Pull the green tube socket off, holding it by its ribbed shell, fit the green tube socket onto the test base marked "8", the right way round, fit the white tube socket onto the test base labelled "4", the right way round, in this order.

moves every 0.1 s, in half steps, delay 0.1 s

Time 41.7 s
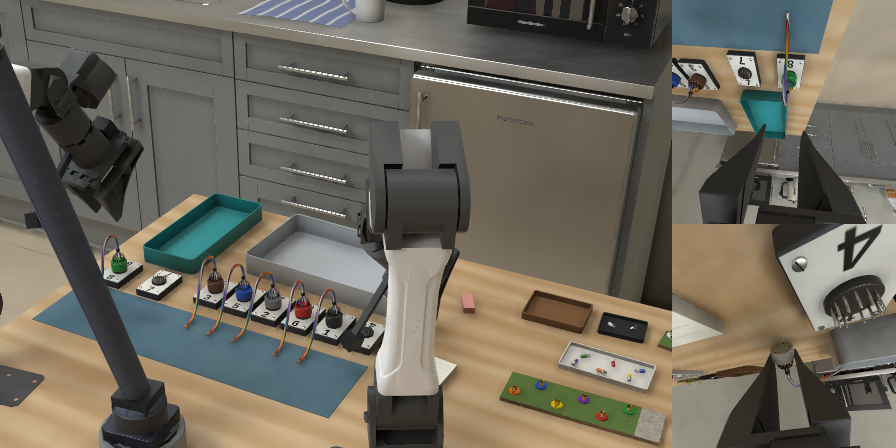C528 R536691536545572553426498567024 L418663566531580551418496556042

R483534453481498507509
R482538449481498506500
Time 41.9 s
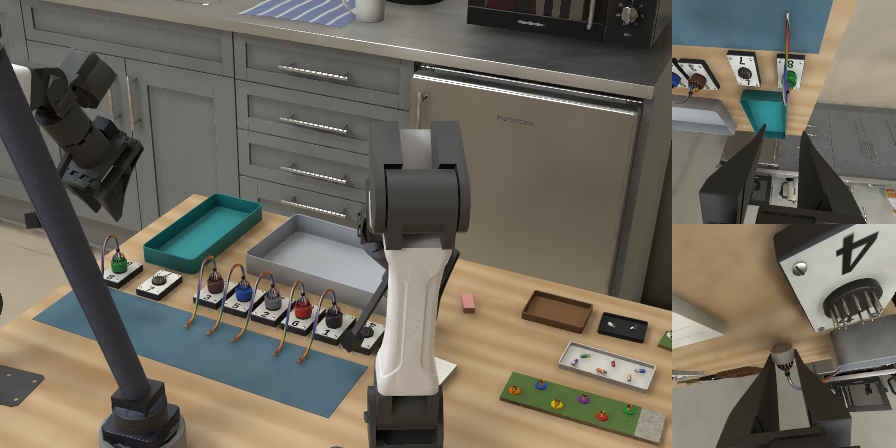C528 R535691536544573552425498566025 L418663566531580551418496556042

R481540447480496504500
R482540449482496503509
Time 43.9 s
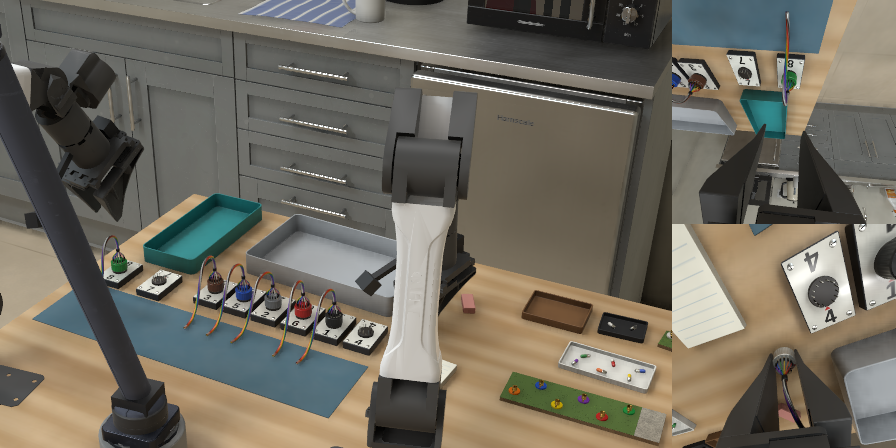C528 R531694531502600505426498567025 L418663566531580551417496556042

hold
R494510490493500505490
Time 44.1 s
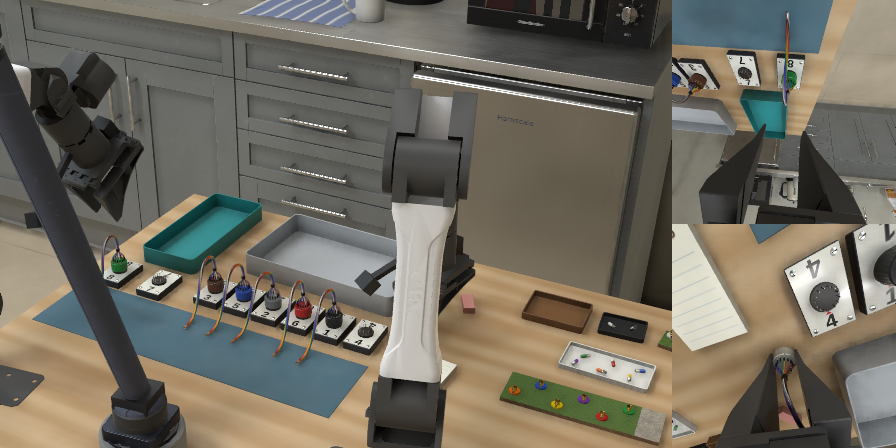C528 R531694530501600504426498567025 L418663566531580551418496556042

R497508493494500502500
R498504494496500501500
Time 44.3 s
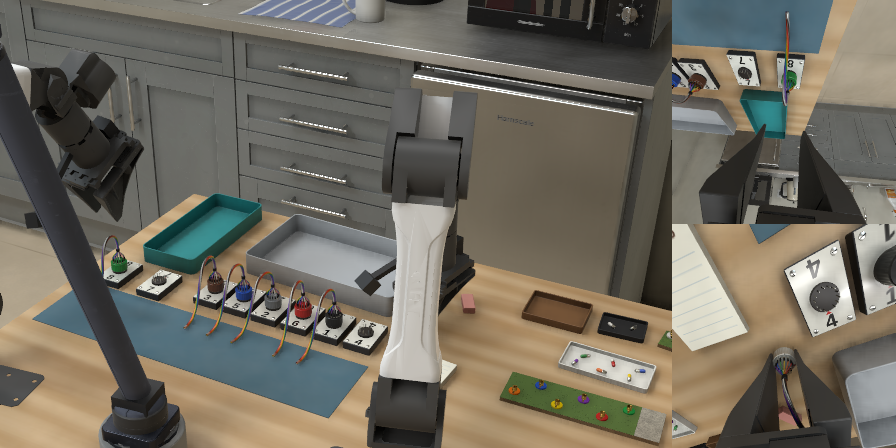C528 R531694530501600504426498567025 L418663566531580551418496556042

R501498497498502501500
R497482499498506501500
R493462499498518501500
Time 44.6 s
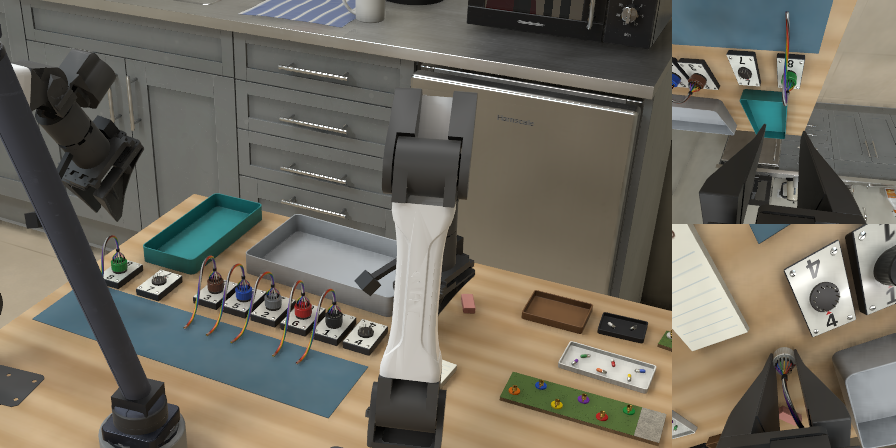C528 R531694530502600504426498567024 L418663566531580551418496556042

R484444502500540500500
R471432503504560500500
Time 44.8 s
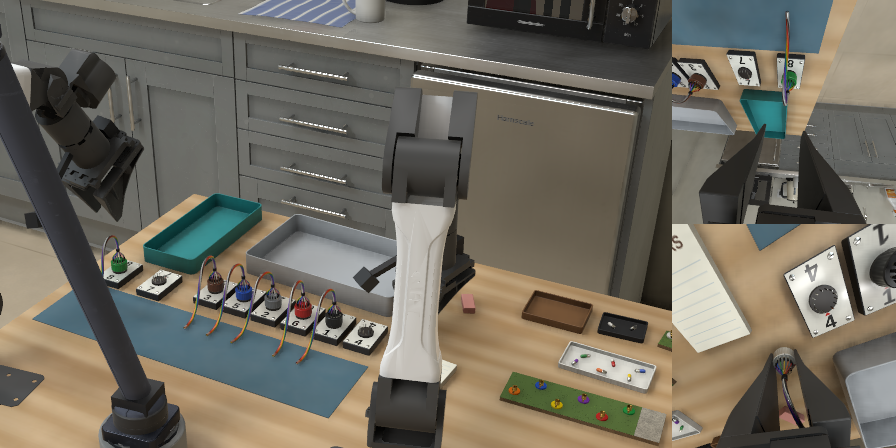C528 R530693529501600502429500570024 L418663566531580551418496556042

R458438502504574499500
R446454500504580499500
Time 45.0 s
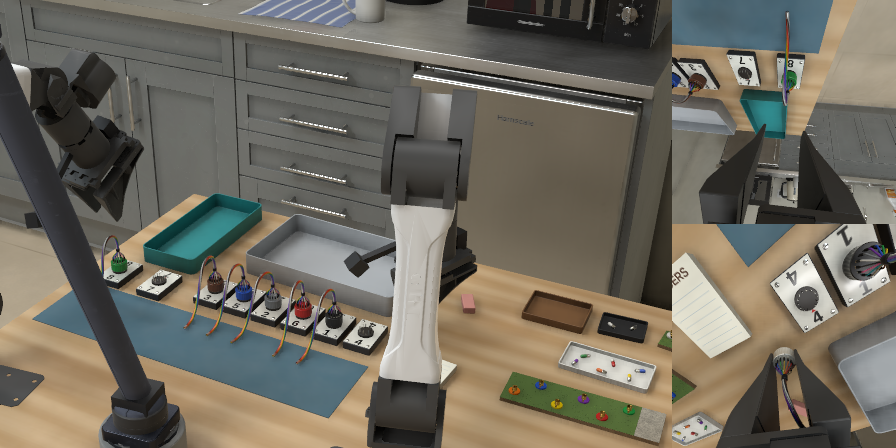C528 R528688529501600501443500582024 L418663566531580551418496556042

R440474496502580499500
R441492492500576500500
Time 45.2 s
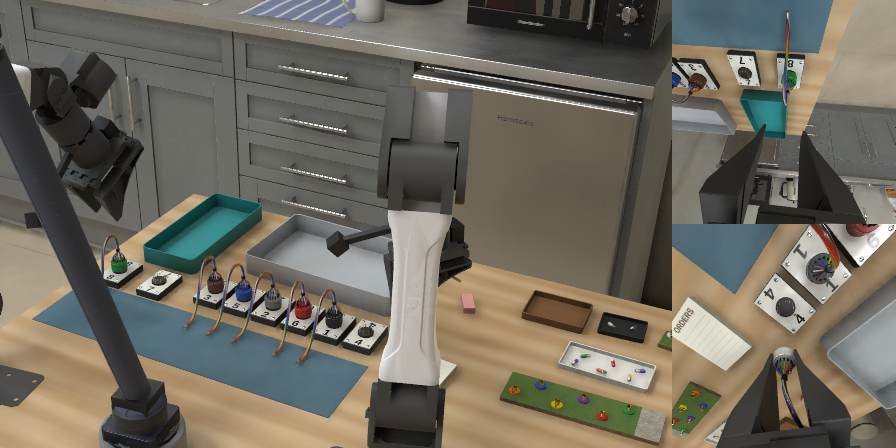C528 R523683529502600501466499594024 L418663566531580551418496556042

R452508487496560500500
R464516486496542500500
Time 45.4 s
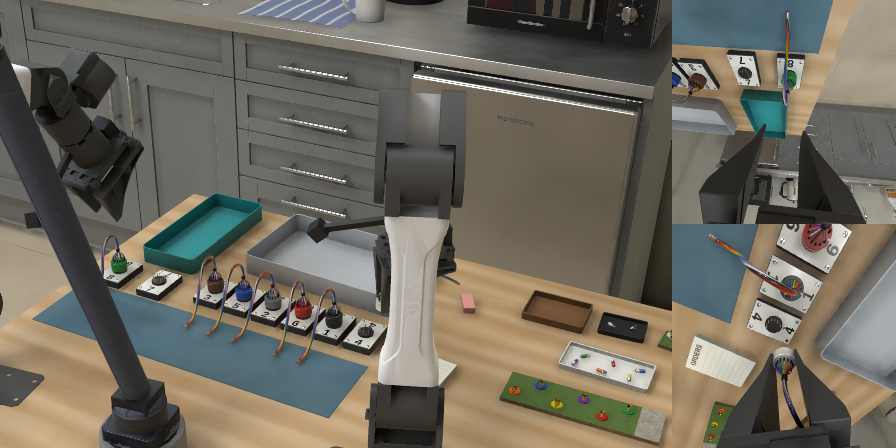C528 R517682529501600502490498600024 L418663566531580551418496556042

R480512489497522499500
hold
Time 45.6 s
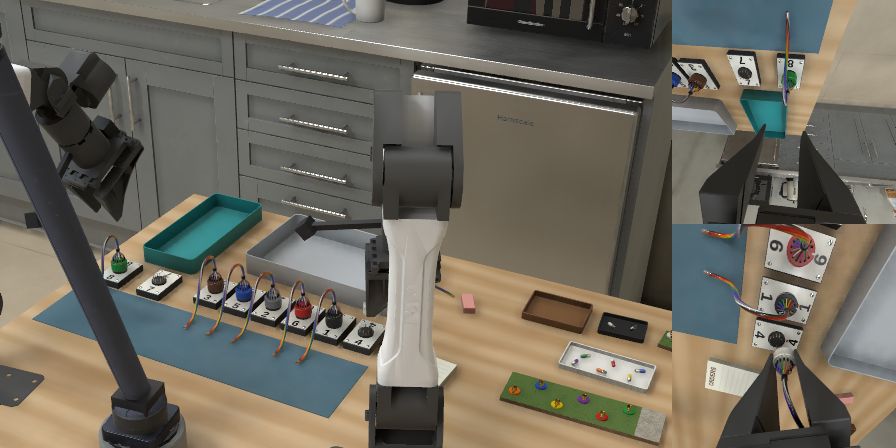C528 R514684528501600499506501600024 L418663566531580551418496556042

hold
hold
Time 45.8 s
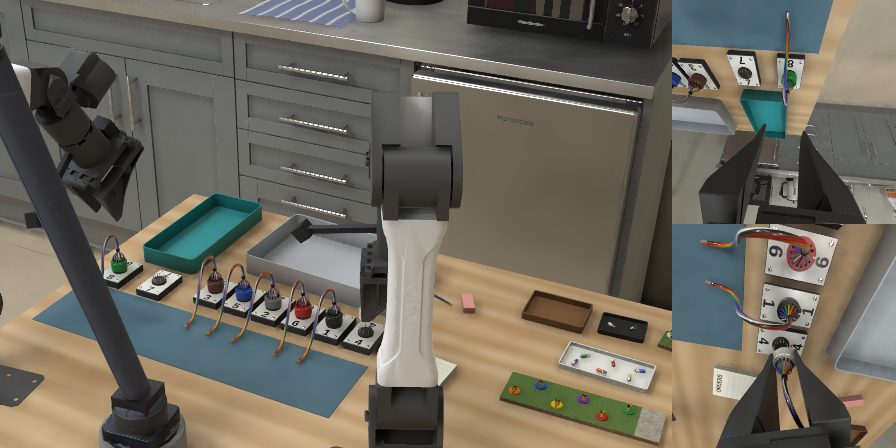C528 R513685528501600498509502600024 L418663566531580551418496556042

R498504494506500498500
R496510489509500496500
